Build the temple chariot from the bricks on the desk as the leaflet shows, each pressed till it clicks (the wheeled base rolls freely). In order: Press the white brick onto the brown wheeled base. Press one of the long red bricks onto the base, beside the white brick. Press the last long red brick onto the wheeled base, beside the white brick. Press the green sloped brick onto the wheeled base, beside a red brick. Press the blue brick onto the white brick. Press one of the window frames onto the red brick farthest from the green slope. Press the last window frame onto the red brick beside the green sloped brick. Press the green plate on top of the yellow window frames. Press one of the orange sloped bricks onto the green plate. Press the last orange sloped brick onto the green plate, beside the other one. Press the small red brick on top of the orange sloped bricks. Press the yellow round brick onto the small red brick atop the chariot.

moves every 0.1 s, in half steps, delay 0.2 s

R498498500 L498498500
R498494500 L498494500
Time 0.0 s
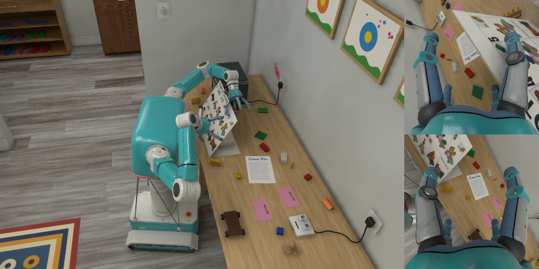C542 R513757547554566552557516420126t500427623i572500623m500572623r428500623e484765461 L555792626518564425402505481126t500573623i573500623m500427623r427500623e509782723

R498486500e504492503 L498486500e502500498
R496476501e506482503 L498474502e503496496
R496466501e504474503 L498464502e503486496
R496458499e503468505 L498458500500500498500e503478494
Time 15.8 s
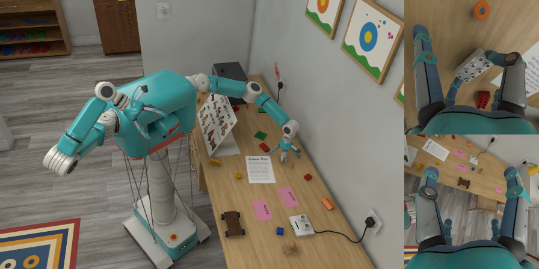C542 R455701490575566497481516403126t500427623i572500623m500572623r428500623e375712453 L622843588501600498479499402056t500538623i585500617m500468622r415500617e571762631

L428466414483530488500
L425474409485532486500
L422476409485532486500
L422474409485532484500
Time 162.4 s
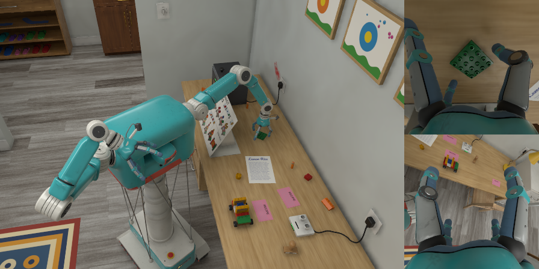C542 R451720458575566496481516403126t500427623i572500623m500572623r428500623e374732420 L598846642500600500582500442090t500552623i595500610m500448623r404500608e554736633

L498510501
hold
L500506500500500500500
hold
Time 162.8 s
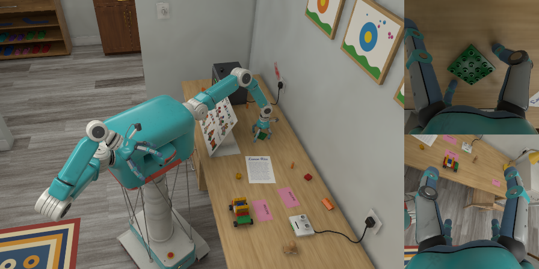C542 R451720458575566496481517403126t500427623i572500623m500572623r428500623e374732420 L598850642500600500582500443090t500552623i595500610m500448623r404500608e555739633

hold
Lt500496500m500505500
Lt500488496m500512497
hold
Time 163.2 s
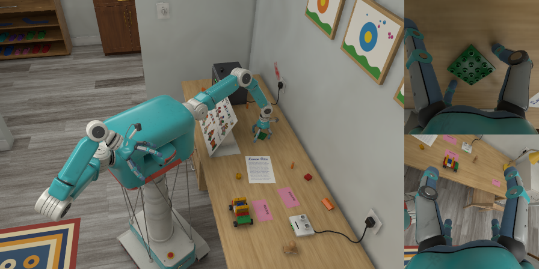C542 R451720458575566496481517403126t500427623i572500623m500572623r428500623e374732420 L598850641500600501582501443090t500551623i595500610m500448623r404500608e555739633

Lt500490496m500513495
L499502498t500491498i501500499m500515497
Lt500480494i499500501m500529490r504500504
Lt500473487i497500503m500536481r505500504
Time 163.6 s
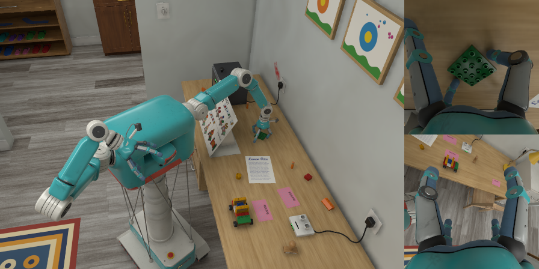C542 R451720458575566496481516403126t500427623i572500623m500572623r428500623e374732420 L598851642500600501582501443068t500540619i595500610m500458619r404500608e555740633

L498502501t500479491i493500506m500528488r505500504
L500508500t500489495m500518493r505500504
L498510501t500490496i494500504m500517494r505500504
Lt500491496i495500503m500516494r506500504
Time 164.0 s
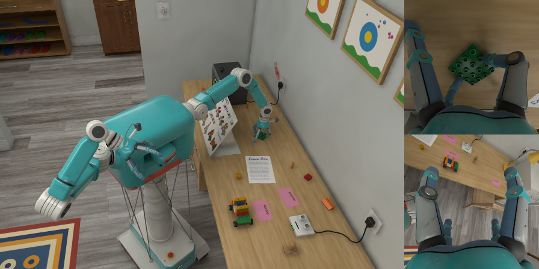C542 R451720458575566496481516403126t500427623i572500623m500572623r428500623e374732420 L598851641500600500582500443051t500532617i591500613m500467617r408500612e555739633

Lt500493498i496500503m500513496r506500504
Lt500495499i495500503m500508498r506500504
Lt500497500i496500502m500505499r506500503
Lt500499500i499500500m500502499r504500502
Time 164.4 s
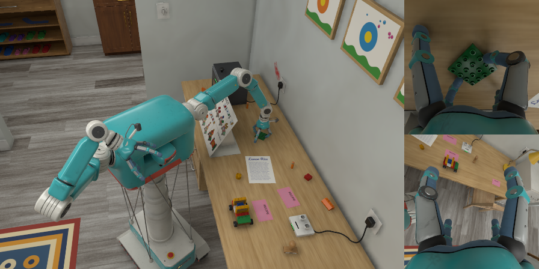C542 R451720458575566496481517403126t500427623i572500623m500572623r428500623e374732420 L598851641501600500582500443053t500533617i585500617m500467617r414500616e555739633

Lt500500501i501500499m500501500r501500500
L498510501t500501501m500500501r498500499
Li504500498m500501501r495500497
L498506501t500498500i503500498m500505499r496500498
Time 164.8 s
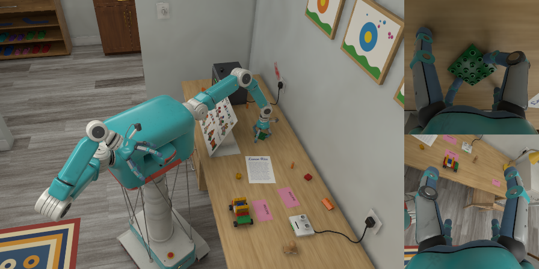C542 R451720458575566496481517403126t500427623i572500623m500572623r428500623e374732420 L598851641501600500582500443053t500533617i581500619m500467617r420500620e555739633

L498504501t500495499i499500500m500509498r501500500
L498502501i497500501r504500502
L498500501t500493496i495500503m500511495r505500503
Li495500503r505500503
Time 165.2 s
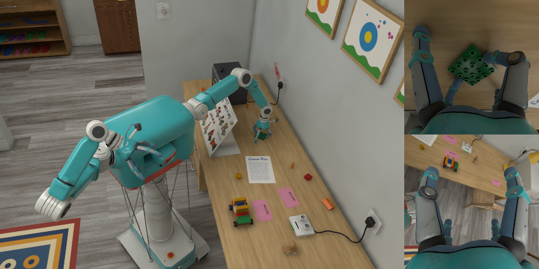C542 R451720458575566496481516403126t500427623i572500623m500572623r428500623e374732420 L598851641501600500582500443053t500534617i584500618m500467617r416500617e555739633

L498498501
hold
hold
L500498500i498500501r501500500
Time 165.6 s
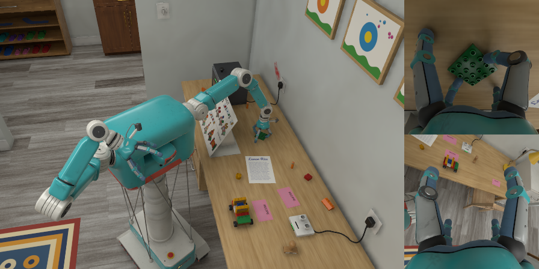C542 R451720458575566496481516403126t500427623i572500623m500572623r428500623e374732420 L598851641500600500582500443053t500534616i579500621m500467616r422500621e555739633

hold
L500492497
L497462482499506498500i498500501r501500500
L495432464496512495500
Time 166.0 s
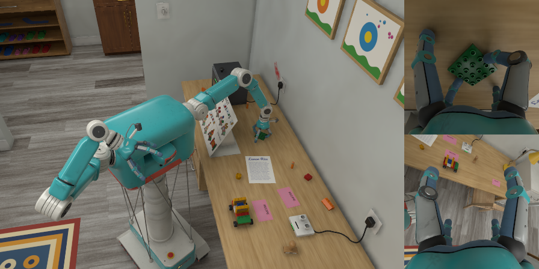C542 R451720458575566496481516403126t500427623i572500623m500572623r428500623e374732420 L598851642500600500582500443053t500534616i578500621m500467616r424500622e555739633

L489432433494518492500
L483448405492526489500
L482464390492530486500e480462497
L483474388492530486500
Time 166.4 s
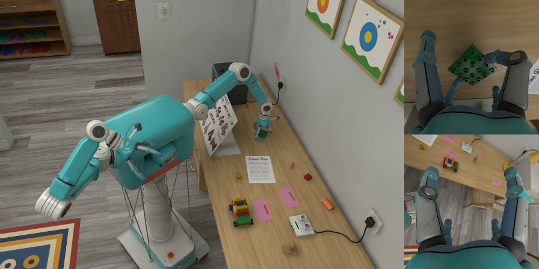C542 R451720458575566496481516403126t500427623i572500623m500572623r428500623e374732420 L597841635503600499578497438054t500534616i576500622m500467616r425500622e551729632

L483478385492532486500
L482478386494532485500
L482478386495530484500
L482480386494530482500
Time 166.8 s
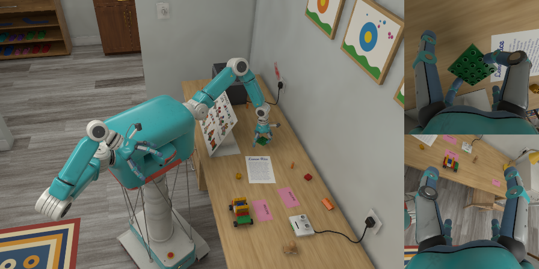C542 R451720458575566496481516403126t500427623i572500623m500572623r428500623e374732420 L593834608513599490559484420054t500534616i576500622m500467616r425500622e548722631

L482480386494530482500
L483478385497530482500
L484478386497530480500
L486478388497530480500
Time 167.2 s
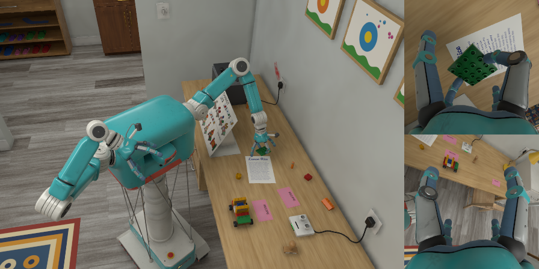C542 R451720458575566496481516403126t500427623i572500623m500572623r428500623e374732420 L590830585521596483539476411054t500534616i576500622m500467616r425500622e550722629

L484478386497530480500
L484478386499530478500
L484478386500528477500e545608466
L486478388500528477500e545602446
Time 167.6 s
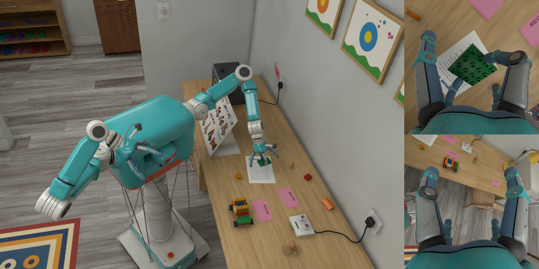C542 R451720458575566496481516403126t500427623i572500623m500572623r428500623e374732420 L586825556531592475510470405053t500534616i576500622m500467616r425500622e557737629

L484478389500526477500e539594433
L486480398502524479500e533576425
L487484417502520483500e524558432
L485488434503512490500e517542440
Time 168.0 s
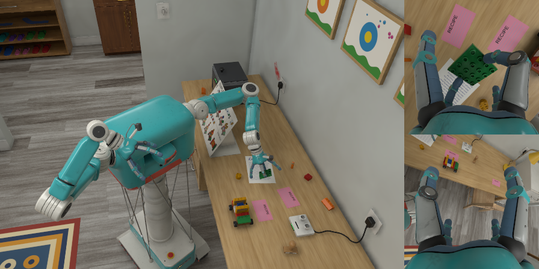C542 R451720458575566496481516403126t500427623i572500623m500572623r428500623e374732420 L584821533539586468488471405053t500534616i576500622m500467616r425500622e566759618

L462492443506498511500
L436494445513482533500
L419496439519474546500t500494498m500508496
R500498500 L409498433525470549500t500497499i503500498m500505497r496500498
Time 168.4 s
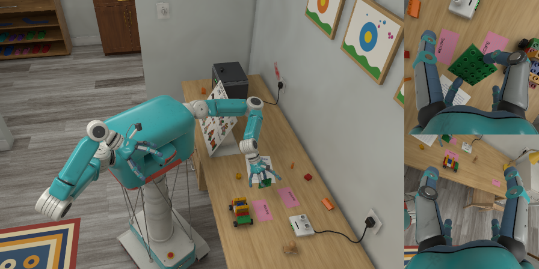C542 R451720458575566496481516403126t500427623i572500623m500572623r428500623e374732420 L578818513541585467476475406053t500534616i576500622m500467616r425500622e571770602

L409498433528470547500t500496499i506500497r493500497
L417502440526472541500i507500496r493500497e482512383
L441522459518480527500t500495498i506500497r494500497e485502426
L469536479510488513500e489508466
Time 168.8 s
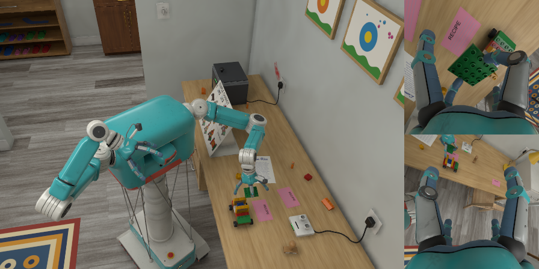C542 R451720458575566496481516403126t500427623i572500623m500572623r428500623e374732420 L558819499512599489504489401054t500534616i578500621m500467615r422500620e571777574

L490526493
L497508500500500503500
L498498501i501500499m500506498r499500499
hold
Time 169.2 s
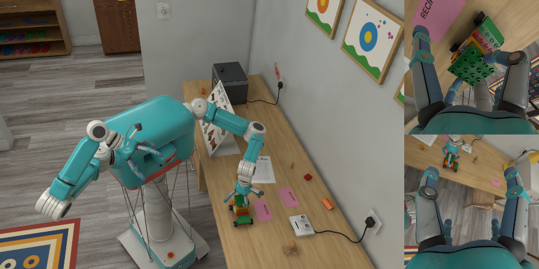C542 R451720458575566496481516403126t500427623i572500623m500572623r428500623e374732420 L550824493500600499516499401054t500534616i584500618m500467615r416500618e568779563

L500498500
L500506503500498500500
L498514504
L498512504499498498500t500494497i498500501m500508497r501500501
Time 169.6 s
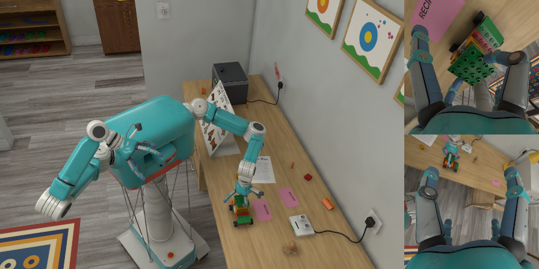C542 R451720458575566496481516403126t500427623i572500623m500572623r428500623e374732420 L550825493499600499516499401054t500534616i585500617m500467615r415500617e568779563

L498508501t500493497i497500502m500509497r503500502
L500506500i496500503m500510496r504500502
L500504500t500492497i495500503m500512496r505500503
hold
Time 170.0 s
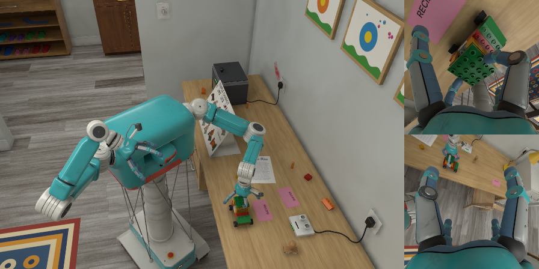C542 R451720458575566496481516403126t500427623i572500623m500572623r428500623e374732420 L549828494500600499517499401054t500534615i584500617m500467615r416500617e568780564

Lr504500502
L498500501i497500501r504500502
hold
Li497500501r502500501
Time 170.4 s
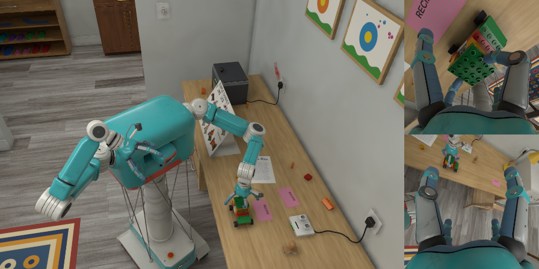C542 R451720458575566496481516403126t500427623i572500623m500572623r428500623e374732420 L550828493500600499517499401054t500534615i579500620m500467615r421500620e568781564

hold
L498506501
L498514501
L500520503
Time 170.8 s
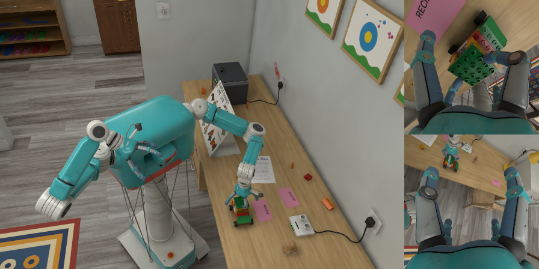C542 R451720458575566496481516403126t500427623i572500623m500572623r428500623e374732420 L550828493500600499517499401054t500534615i576500621m500467615r424500621e568781564

L498524504
L498528504
L500526503
Lt500494499i502500499m500506500r498500499
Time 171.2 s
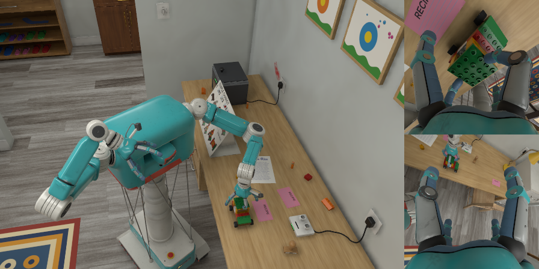C542 R451720458575566496481516403126t500427623i572500623m500572623r428500623e374732420 L550830493500600498517498402054t500535615i576500621m500467613r424500622e568781564

Li505500498r495500498
Li507500497r493500497
hold
Li504500497r496500498
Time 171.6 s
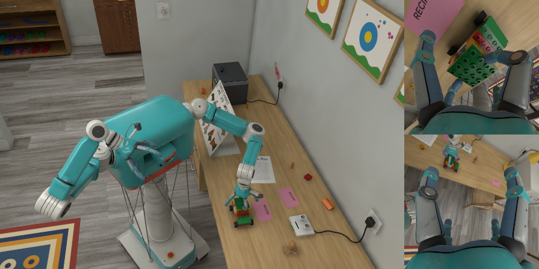C542 R451720458575566496481516403126t500427623i572500623m500572623r428500623e374732420 L550830493500600497517497402055t500535614i577500621m500467612r423500621e568782564

hold
Li503500498r497500498
L499516506r496500497
L499510506
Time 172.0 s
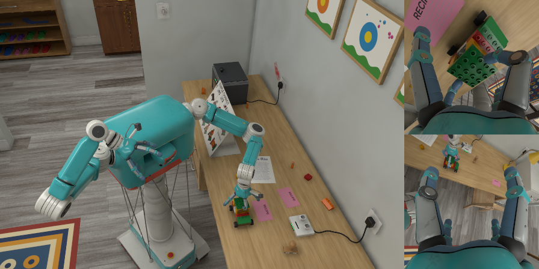C542 R451720458575566496481516403126t500427623i572500623m500572623r428500623e374732420 L550830493500600497517497402055t500535614i583500618m500466612r416500618e568782564

L498504504
L498498504r501500500
hold
Lt500494497i499500501m500509497r503500502
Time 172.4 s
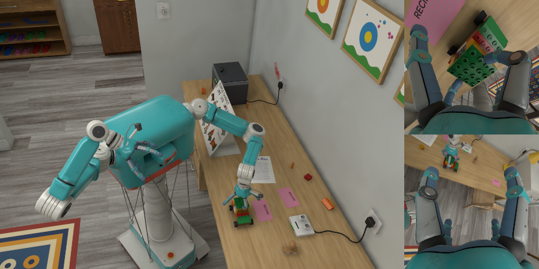C542 R451720458575566496481516403126t500427623i572500623m500572623r428500623e374732420 L550830493500600498517498401055t500534614i586500616m500466613r412500615e568781564

Lt500493496i497500502m500510496r503500502
Lt500492496i496500502m500511496r505500503
hold
Lt500490496i495500503m500513495r505500503
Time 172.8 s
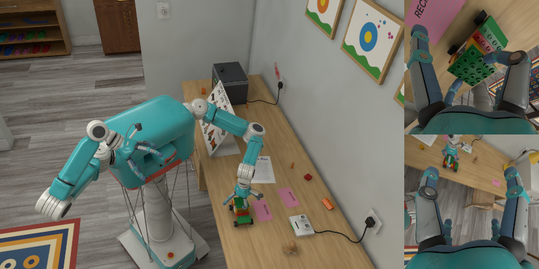C542 R451720458575566496481516403126t500427623i572500623m500572623r428500623e374732420 L550830494500600499517499401055t500535614i585500617m500467613r415500617e568781564

Lt500491497i496500502m500512496r505500502
Lt500496501i499500500m500507501r501500500
Lt500510509i507500496m500491510r493500496
Lt500527511i514500491m500472512r489500493
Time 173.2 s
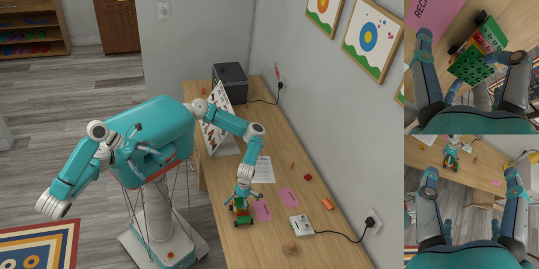C542 R451720458575566496481516403126t500427623i572500623m500572623r428500623e374732420 L550830494500600499517499401055t500535614i580500620m500467613r420500620e568781564

Lt500533507m500462507r486500490
Lt500525501i509500493r489500492
L500496500i506500495m500485498
Lt500507498
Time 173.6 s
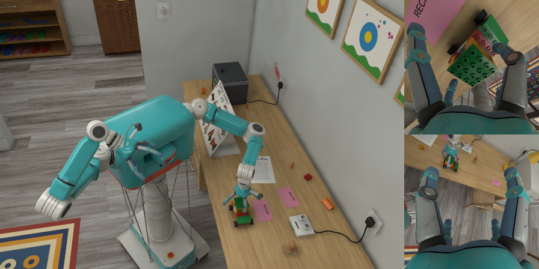C542 R451720458575566496481516403126t500427623i572500623m500572623r428500623e374732420 L549830494500600499517499401103t500558625i590500613m500442626r411500614e568781564

Lr499500499
L501490502
L506456508499496496500
L514422522498492494500
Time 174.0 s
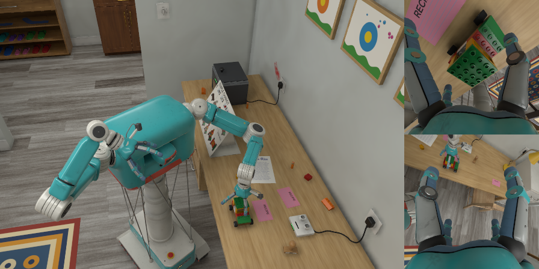C542 R451720458575566496481516403126t500427623i572500623m500572623r428500623e374732420 L550830494500600499517499401126t500571623i595500609m500427623r404500609e568781564

L527410545497486490500
L539412568498478487500i501500500e527428562
L547420582498474484500e523426578
L549426588497472482500e515436589
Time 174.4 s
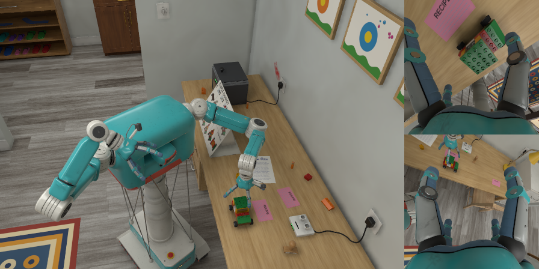C542 R451720458575566496481517403126t500427623i572500623m500572623r428500623e374732420 L553816498505600497523496403126t500573623i595500609m500427624r404500608e571774569

L549430588495472484500e506446594
L551430587495472484500
L549432588495472484500
L549432588492472483500
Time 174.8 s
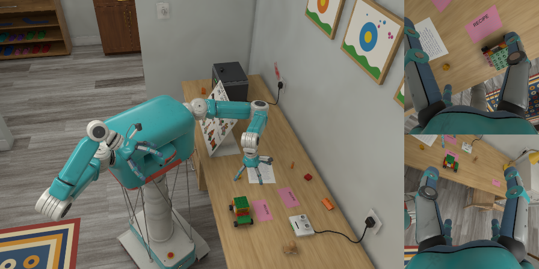C542 R451720458575566496481516403126t500427623i572500623m500572623r428500623e374732420 L564799517518598496542489410126t500573623i596500608m500427624r404500608e574759588

L551430587492472483500
L551430587492472483500
L551430587490472483500
L549430588490472483500
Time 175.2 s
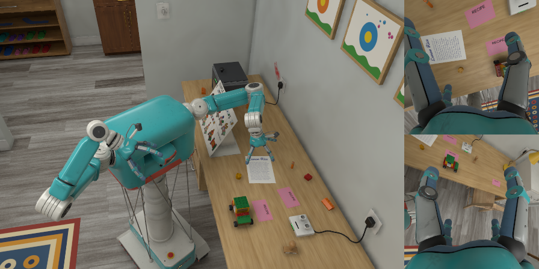C542 R451720458575566496481516403126t500427623i572500623m500572623r428500623e374732420 L576784537531595496558478422126t500573623i596500608m500427624r404500608e569745609

L549430588487474482500
L550430585487474482500e396410568
L548432584488476484500e404434552
L549436581486478485500
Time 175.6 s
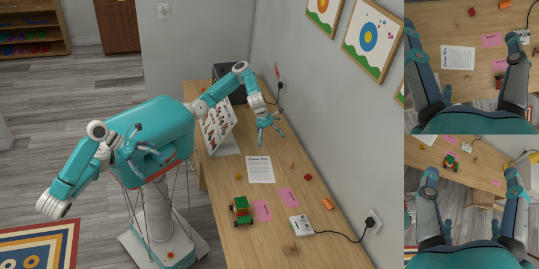C542 R451720458575566496481516403126t500427623i572500623m500572623r428500623e374732420 L588769556544590496569463438126t500573623i596500608m500427624r404500608e552725630

L541448567488480487500
L527460549492486489500
L515478526496492495500
L506490508499498498500
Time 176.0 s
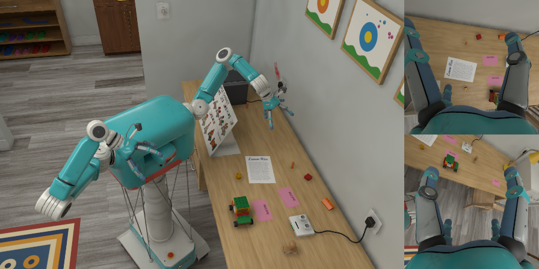C542 R451720458575566496481516403126t500427623i572500623m500572623r428500623e374732420 L598756573555583495573449455126t500573623i596500608m500427624r404500608e533714639

hold
hold
hold
B496500501
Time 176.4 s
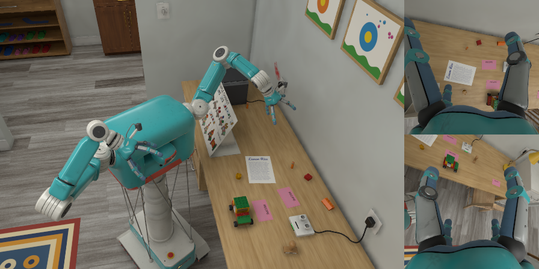C542 R451720458575566496481516403126t500427623i572500623m500572623r428500623e374732420 L600753576557582496573447458126t500573623i596500608m500427624r404500608e531713640

B489500502
B481500503
B474500505
B467500507
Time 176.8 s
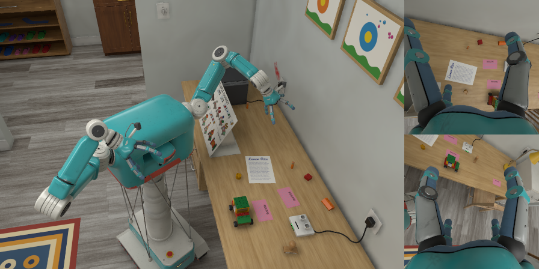C542 R449720460575566496481517403126t500427623i572500623m500572623r428500623e372732422 L598753579557582496574447458126t500573623i596500608m500427624r404500608e529713641

L497498502 B460500509
B453500510
B447500510
B442500511
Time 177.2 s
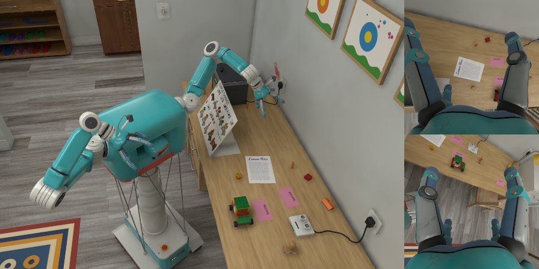C542 R440720473575566498482517403126t500427623i572500623m500572623r428500623e364732432 L587753593557582497574447459126t500573623i596500608m500427624r404500608e518713654

B438500512
B435500513
B432500515
B431500516
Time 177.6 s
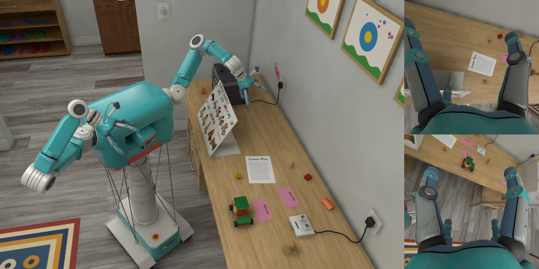C542 R424720493575566499484517403126t500427623i572500623m500572623r428500623e350732450 L569753616557582498575447461126t500573623i596500608m500427624r404500608e499713674

B430500517
B430500517
B431500518
B434499519
